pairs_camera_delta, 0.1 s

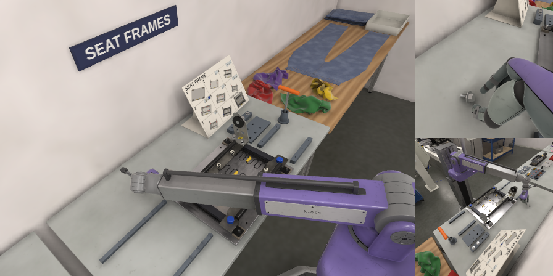R -272 200 1219, -40 53 75, 55 -51 66, 8, tips 15 28 122, 15 67 123, 6 36 87, -8 32 78, -19 32 70. Base. Camera 999, -4 -73 -68

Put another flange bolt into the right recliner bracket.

position x=-5 y=+4 z=+14 rotation rx=+0.1 ry=-0.7 rz=-0.1 grip=-1 thumb thumb_x=+0 thumb_y=+0 thumb_z=+0 index index_x=+0 index_y=+0 index_z=+0 middle middle_x=+0 middle_y=+0 middle_z=-1 ring ring_x=+0 ring_y=+0 ring_z=+0 little little_x=+0 little_y=+0 little_z=+0 | base forward=+0 left=+0 turn_left=+0.0
